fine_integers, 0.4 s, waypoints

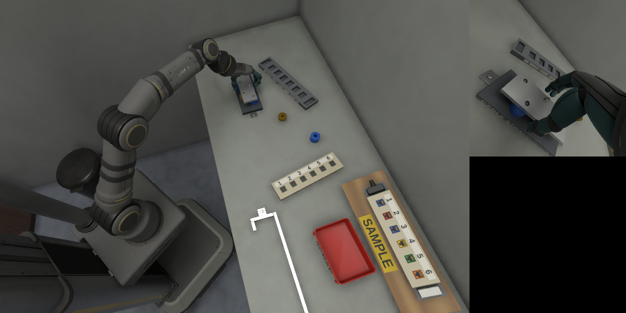R 637 16 852, 0 0 -100, 82 -57 0, 62, tips 13 2 104, 17 76 106, 4 76 105. Base. Camera 211 -415 1536, 25 36 -90, 66 -75 -12
63724,1639,85223,27838,14477,-32,6178,1289,201,10427,1741,7633,10551,362,7645,10523,0,0,0

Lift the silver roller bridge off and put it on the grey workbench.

63679,1619,84916,27833,14493,-11,5495,1289,701,10427,1741,7333,10551,362,7245,10523,-7,7,1
